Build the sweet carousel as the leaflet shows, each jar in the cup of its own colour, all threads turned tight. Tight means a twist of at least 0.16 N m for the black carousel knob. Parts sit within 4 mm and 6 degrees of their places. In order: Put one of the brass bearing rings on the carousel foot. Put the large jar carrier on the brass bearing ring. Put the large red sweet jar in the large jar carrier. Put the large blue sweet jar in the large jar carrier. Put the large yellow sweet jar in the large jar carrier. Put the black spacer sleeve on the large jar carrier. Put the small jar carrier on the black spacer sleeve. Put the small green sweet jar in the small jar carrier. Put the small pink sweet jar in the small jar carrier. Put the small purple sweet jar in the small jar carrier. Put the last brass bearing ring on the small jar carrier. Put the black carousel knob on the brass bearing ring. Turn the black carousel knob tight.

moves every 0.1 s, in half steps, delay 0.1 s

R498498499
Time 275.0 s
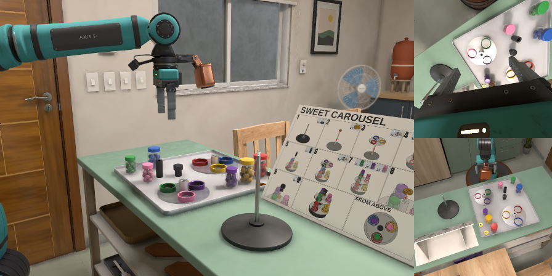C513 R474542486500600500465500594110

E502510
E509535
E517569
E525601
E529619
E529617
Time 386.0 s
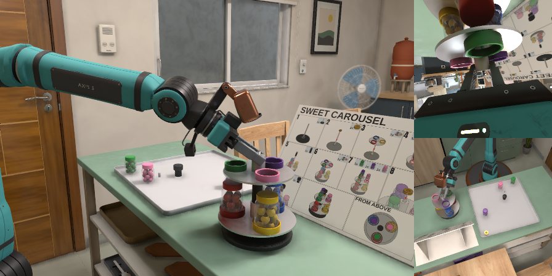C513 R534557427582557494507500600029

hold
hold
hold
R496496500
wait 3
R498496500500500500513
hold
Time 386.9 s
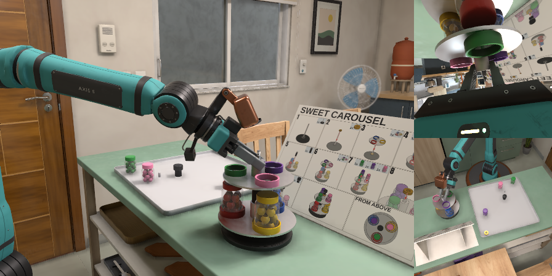C513 R534560427582557494507500600029

hold
R498498502
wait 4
R496496502
hold
hold
R484490503
R470482504500498500500
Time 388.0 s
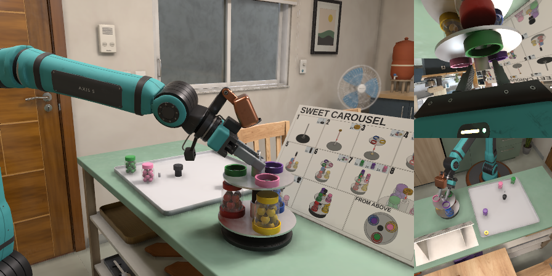C513 R534560428582557494507500600042

R445470516500494500500
R424462531500490500500
R405462556500486500500
R393468577500482500500
R389480595500480502500
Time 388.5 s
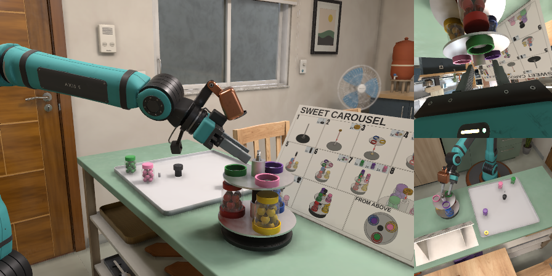C513 R524555431582557498503500600042

R388488604500478502500
R391494612500478502500
R394498613500480502514
R395502616500480502500
R395506616502480502500
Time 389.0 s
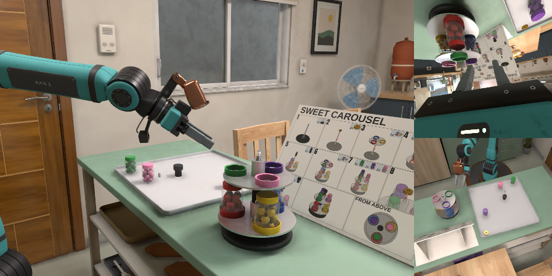C513 R504553450581558508489501599042

R396508616502480500500
R399510618502480500500
R401512618500480500500
R402514618500480502500
R402516619500480502500
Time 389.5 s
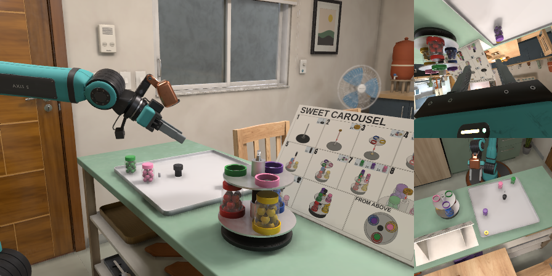C513 R484554473579558518477501597056

R403518619501480502500
R403520620501480502500
R403522621502480501500
R404524621502480501500
R404528620502478501500
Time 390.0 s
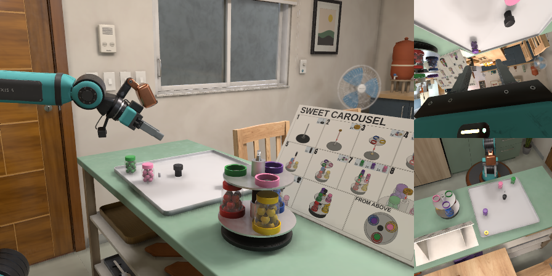C513 R466558496576559528465501594056

R405532621501478503500
R407536621501478503500
R411542617501478503500
R416546610502478501500
R426548597502478501500
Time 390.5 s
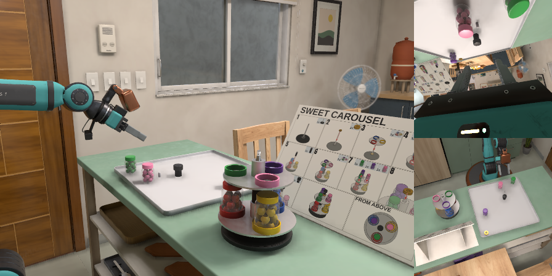C513 R448565518571559537453501588056

R439550580502480501500
R456544558501484503500
R474538538499488502500
R486528522499492502500
R492518512500494500500
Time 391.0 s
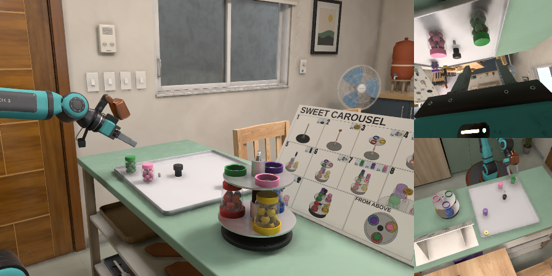C513 R437573532566559545443500582056

R497510505
hold
hold
hold
hold
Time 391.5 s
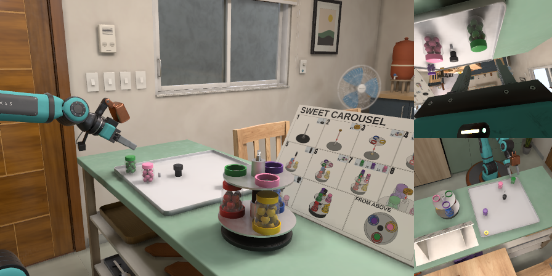C513 R436576534565559547441500581056

hold
hold
R501500498
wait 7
R499512502
R499526502
R498540503
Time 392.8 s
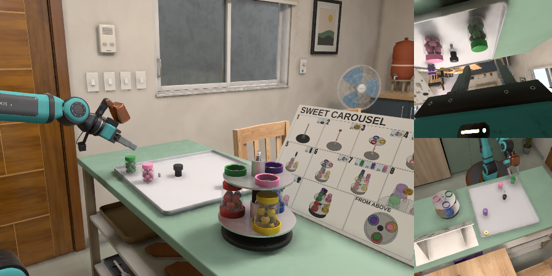C513 R437576534565559547441500581056

R497546500
R497542500
R498534499
R500522500
R498514499
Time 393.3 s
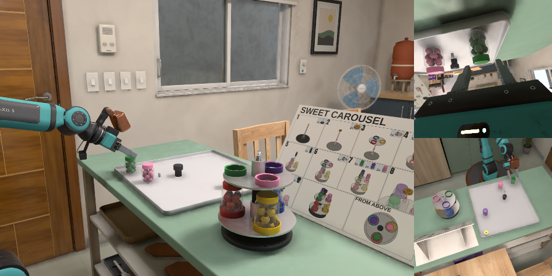C513 R436584534565559547441500581056

hold
hold
hold
R499498502500500500460
R499498502500500500460
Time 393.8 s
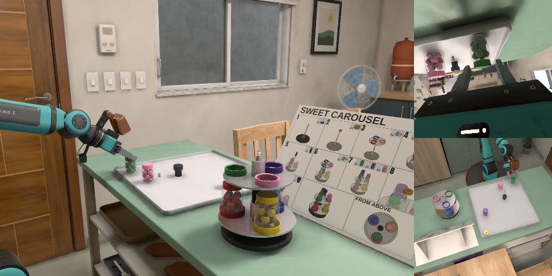C513 R436586534565560547441500581055

R499498502500500500460
R500498500500500500490
R500498500500500500490
R500498500500500500490
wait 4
R500484497500502500500
R505466494500504500500
R518436476500510500500
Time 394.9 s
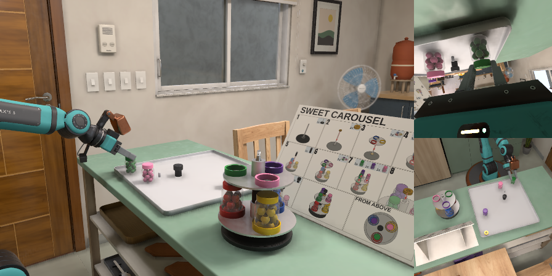C513 R437586534565560547441500581034

R536414457500514500500
R554402433500518500500
R570402414500520500500
R582412401500522500500
R588420392498522499500
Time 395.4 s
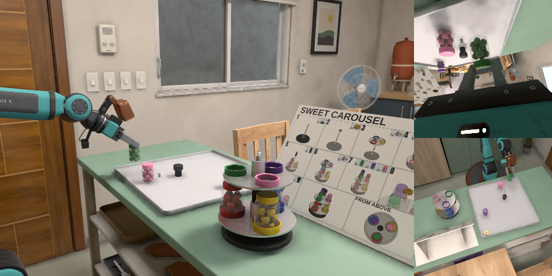C513 R443571526568560542448500586034

R594430388498522499500
R596436383498522499500
R597444381499522497500
R598448380499522497500
R600452380499522497500
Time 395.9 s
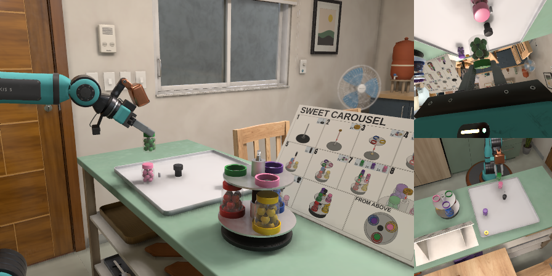C513 R461558505573560532460499592034

R601456379498522499500
R601460377498522499500
R601462376500522500500
R600466374500522500500
R600468374500522500500
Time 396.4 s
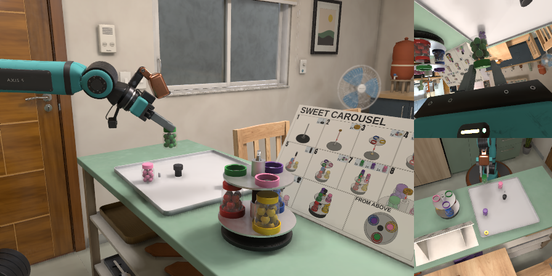C513 R480549482577560522473500596034

R600472375498522500500
R600474375498522498500
R602476373498524498500
R600480373498524500500
R598484376500524500500
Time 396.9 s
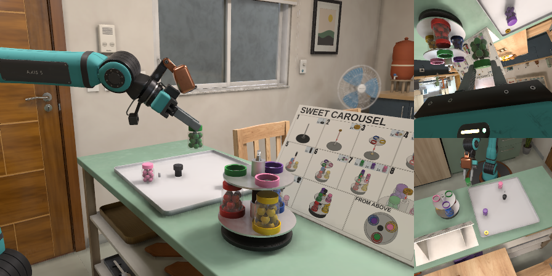C513 R499544459579560511486500599034

R593488381500524500500
R582494394498522498500
R568498411498520498500
R551504435498518498500
R534506456500514500500
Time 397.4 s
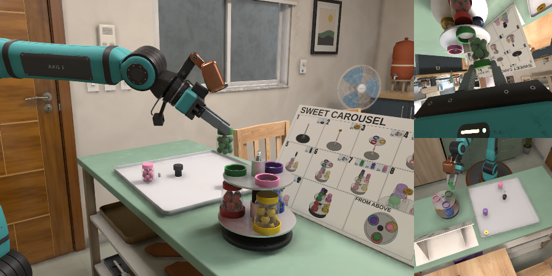C513 R517542437580560500501500600034

R517506475500510500500
R507504488
hold
hold
hold
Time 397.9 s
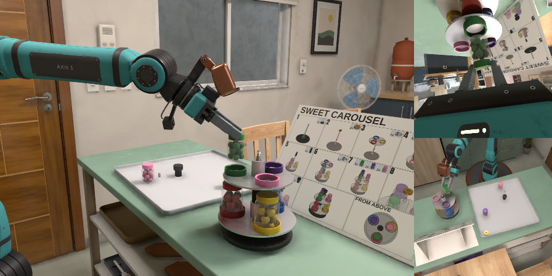C513 R521543431580560494507500600034

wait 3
R496496502
hold
hold
R496496500500502500500
hold
hold
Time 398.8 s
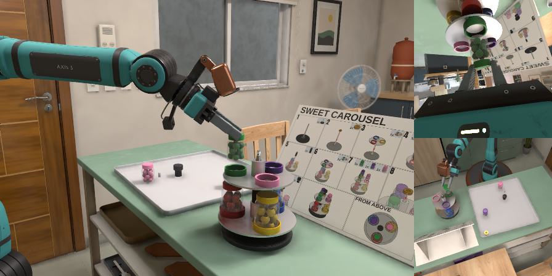C513 R521543431580560494508500600034

hold
hold
R496506500
R496514500
R496520500
R496522500
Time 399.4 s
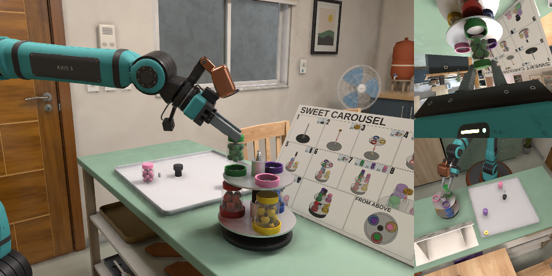C513 R521545431580560493508500600034

R496522500
R498524500
R498522500
R498520500
R496514502
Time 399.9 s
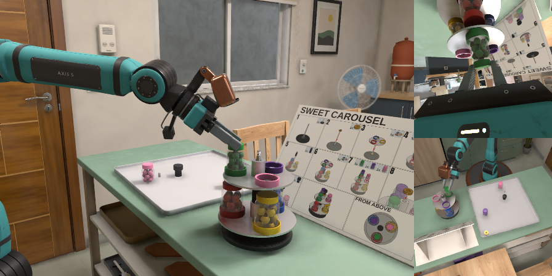C513 R521549431580560494508500600034

R496510502
hold
R498500500
hold
hold
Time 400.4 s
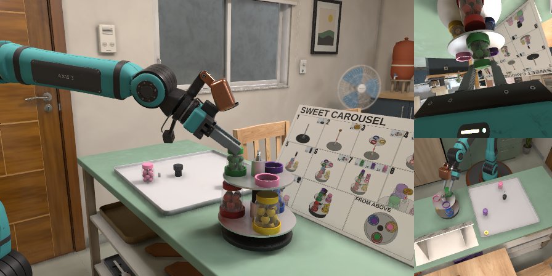C513 R521551431580560494508500600034

hold
R498498500500500498514
hold
hold
hold
hold
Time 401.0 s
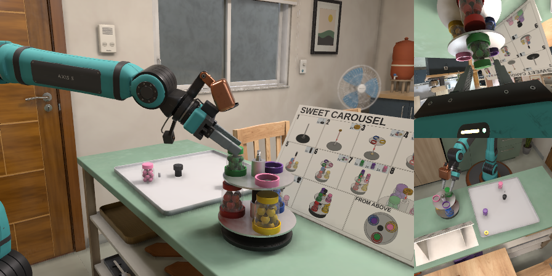C513 R521552431580559494508500600048

hold
R486490503500498500500
R471480508
R442468523500494500500
R417460539500492500500
R398464562500488500500
R389470581498486500500
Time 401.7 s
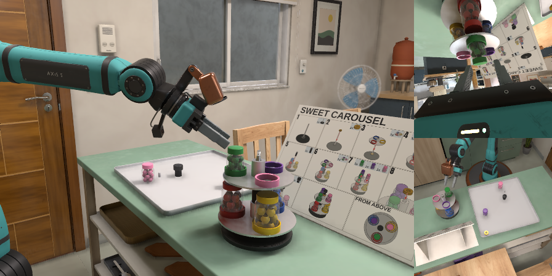C513 R513547435580559496505500600048

R390484597500484500500
R393496605500484500508
R399506611500482500500
R402516615500482500500
R406522619500482502500
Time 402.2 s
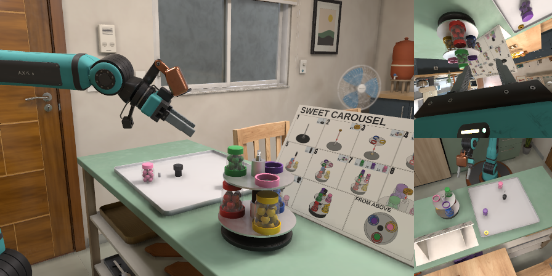C513 R493545453581559504495501600056

R411528621502482502500
R414532621502482502500
R417538622502482500500
R418544621502482500500
R421548622502482500500
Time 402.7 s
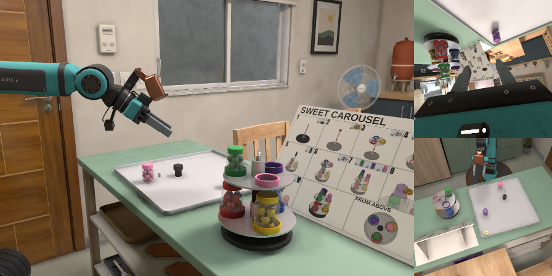C513 R478551474580559512485501599056

R424556621502482500500
R428560620500482500500
R434566617500480500500
R439570609502480500500
R451570592502482501500
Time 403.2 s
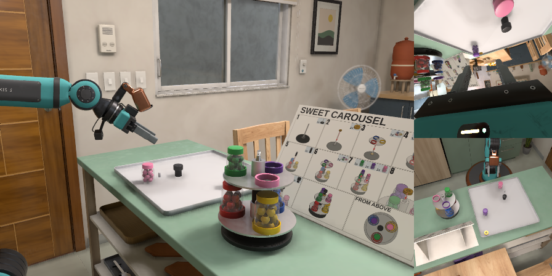C513 R462563499578559521473501596056

R460568572501486502500
R474556548502488501500
R483546530
R492532516500494500500
R497520509
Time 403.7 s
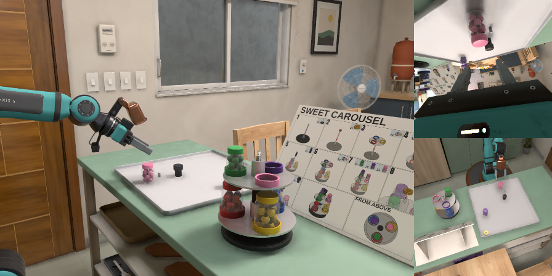C513 R456574511576559528465500594056

hold
hold
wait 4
R501500498
hold
hold
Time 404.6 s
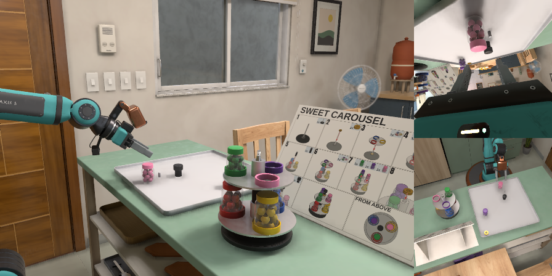C513 R456576512575559529464500593056

hold
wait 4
R498512499
R498526499502500501500
R498540499
R498546499
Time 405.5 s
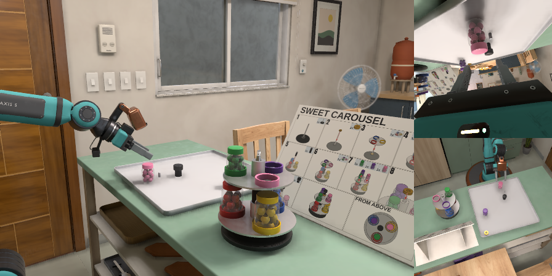C513 R456578511575559529464500593056

R498542499
R498534499
R498522499
R498512499
hold
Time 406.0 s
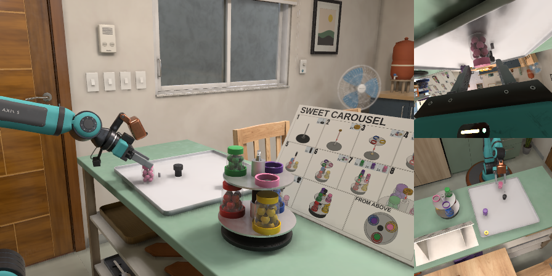C513 R456586511575559529464500593056

hold
hold
R500500500500498500460
R500500500500498500460
R500500500500500500460
R498498499500500500464
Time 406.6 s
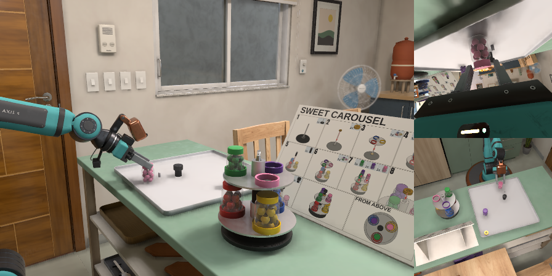C513 R456586511575559529464500593036

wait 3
R500498500
hold
hold
R501484498
R501466496500502500500
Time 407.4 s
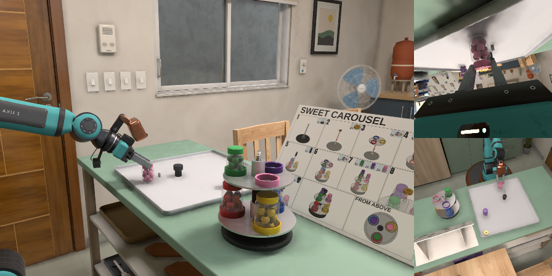C513 R456586511575559529464500593034

R509432488500504500500
R517404479500508500500
R530384460500510500500
R544378446500512500500
R556382431500512500500
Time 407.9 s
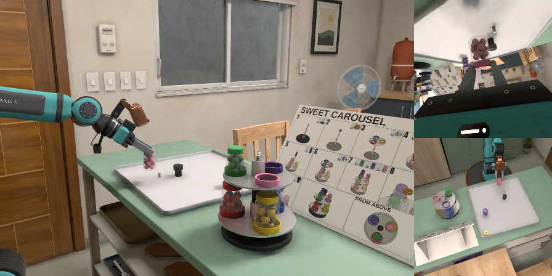C513 R459572508576560527467499594034

R565388421499514497500
R572396412499514497500
R577406406499516498500
R582414401500516500500
R585422396500516500500
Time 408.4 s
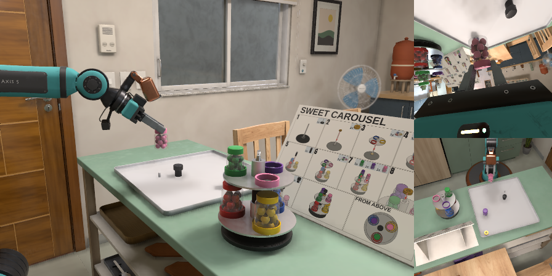C513 R472552492578560520475499597034

R588430392498516500500
R590436391498516498500
R590442388498516498500
R592446387498516498500
R594452385500516500500
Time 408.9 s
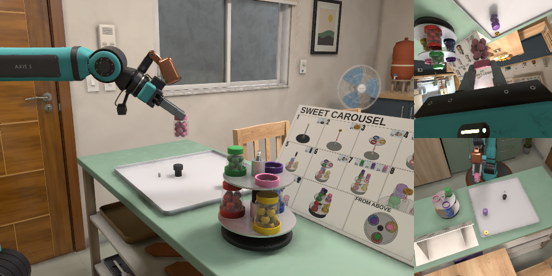C513 R489539472579560513485499599034

R593458384500516500500
R595464381500516500500
R595468381498516498500
R596474380498516498500
R596482380498516498500
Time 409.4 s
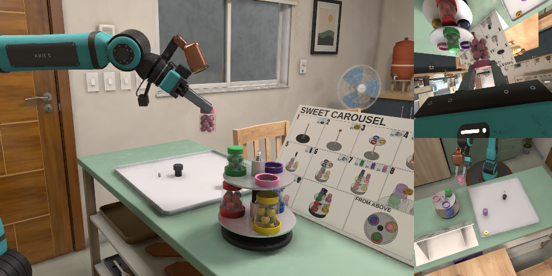C513 R507531450580560505495499600034

R597490380500518500500
R597500380500518500500
R594514384500518500500
R590530390498518498500
R576546405498518498500
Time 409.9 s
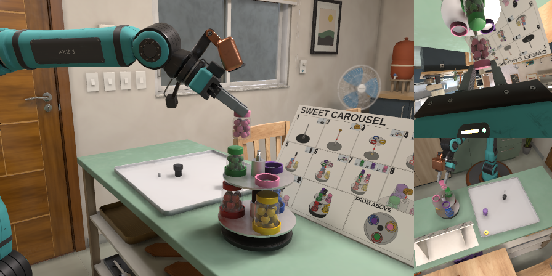C513 R526531427580560496505499600034

R559556424498516498500
R538556448500512498500
R521550471500508498500
R508536487500506500500
R501526496
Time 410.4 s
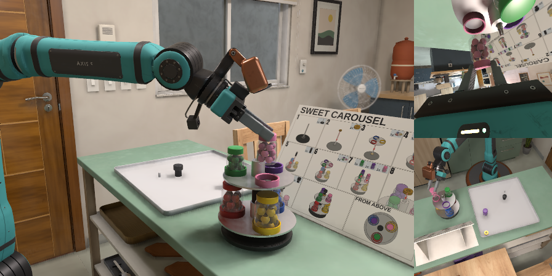C513 R536541415580559489514499599034

hold
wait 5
R496496503
hold
R494496503
hold
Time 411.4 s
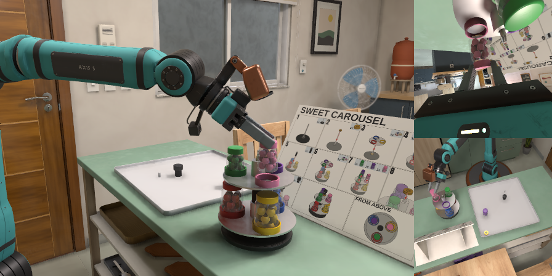C513 R536544414579560488515500599034

hold
hold
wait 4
R498504502
R501512504500500498500
R501518504
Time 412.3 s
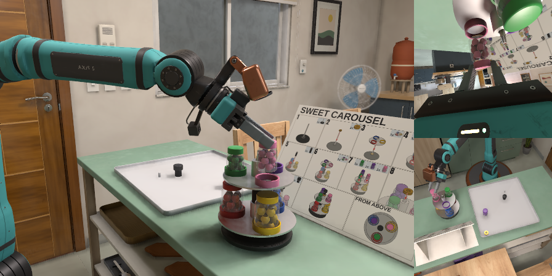C513 R536544415579560488515500599034

R500522502
R498522500
R496522501
R496522501
R496520503
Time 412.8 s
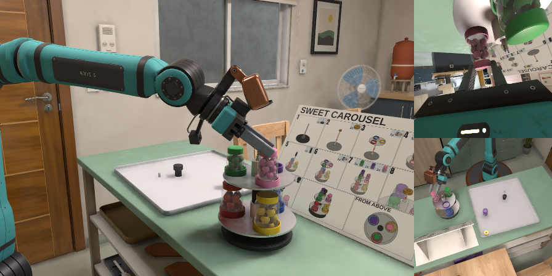C513 R536549415580559488515499599034

R498514502
R498508502
hold
hold
R496498501
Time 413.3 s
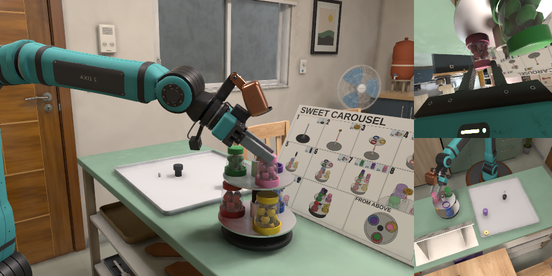C513 R536552415580559488515500599034

hold
hold
R498498500498500500514
hold
hold
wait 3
